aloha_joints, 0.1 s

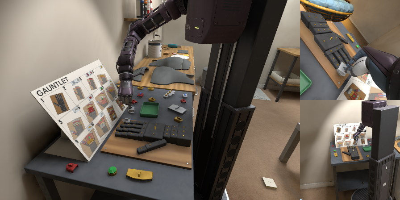R joints 51 49 -95 109 61 -32 -14, 359 -67 107, -1 0 -100, 23 97 0, 0, tips 13 29 105, 14 44 106, 6 37 54, -8 35 49, -18 35 44. Torso joints 831. Base. Camera 465 569 478, -27 -84 -47, -95 30 2
[0.889, 0.847, -1.650, 1.903, 1.072, -0.565, -0.240, 0.00, 0.013, 0.029, 0.105, 0.014, 0.044, 0.106, 0.006, 0.037, 0.054, -0.008, 0.035, 0.049, -0.018, 0.035, 0.044, 0.831, 0.000, 0.000, 0.000]

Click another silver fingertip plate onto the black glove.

[0.772, 0.735, -1.515, 1.786, 0.812, -0.607, 0.081, 0.00, 0.015, 0.038, 0.102, 0.015, 0.038, 0.103, 0.006, 0.037, 0.055, -0.009, 0.034, 0.049, -0.018, 0.035, 0.044, 0.831, 0.000, 0.000, 0.000]
